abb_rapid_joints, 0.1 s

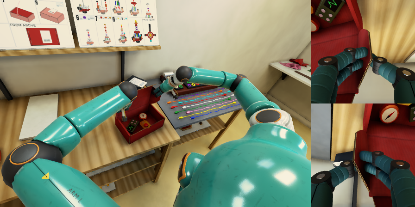R joints 68 72 -44 117 57 -79 -35, 556 -257 182, 54 0 -84, -8 100 -4, 0, tips 0 -10 144, 12 2 143, -12 8 145. L joints 97 40 -70 99 58 -76 -33, 577 -7 183, 51 -16 -85, 40 91 7, 0, tips 0 12 144, 12 0 144, -12 -6 146. Torso joints 446. Base. Camera 137 271 701, 46 -59 -66, -69 -71 15
T_ROB_R: MoveAbsJ [68.1,71.6,-44.1,117.1,57.3,-79.3,-35.5], vmax, fine, tool0;
T_ROB_R: g_MoveTo 0.0;
T_ROB_R: Set_thumb [0.0,-10.0,144.0];
T_ROB_R: Set_index [11.5,1.9,143.3];
T_ROB_R: Set_middle [-11.5,8.4,145.2];
T_ROB_L: MoveAbsJ [97.3,39.9,-70.2,98.6,58.3,-76.5,-32.6], vmax, fine, tool0;
T_ROB_L: g_MoveTo 0.0;
T_ROB_L: Set_thumb [0.0,11.9,144.4];
T_ROB_L: Set_index [11.5,-0.1,143.6];
T_ROB_L: Set_middle [-11.5,-6.0,146.1];
Set_torso [445.5];
Set_base [0.0,0.0,0.0];

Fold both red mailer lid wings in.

T_ROB_R: MoveAbsJ [68.5,66.7,-45.7,120.5,48.2,-87.9,-16.7], vmax, fine, tool0;
T_ROB_R: Set_thumb [0.0,10.3,133.4];
T_ROB_R: Set_index [11.5,-9.3,137.5];
T_ROB_R: Set_middle [-11.5,-8.3,137.1];
T_ROB_L: MoveAbsJ [97.7,35.2,-71.3,99.3,52.1,-83.5,-12.2], vmax, fine, tool0;
T_ROB_L: Set_thumb [0.0,-7.9,133.7];
T_ROB_L: Set_index [11.5,10.8,137.6];
T_ROB_L: Set_middle [-11.5,12.5,136.3];
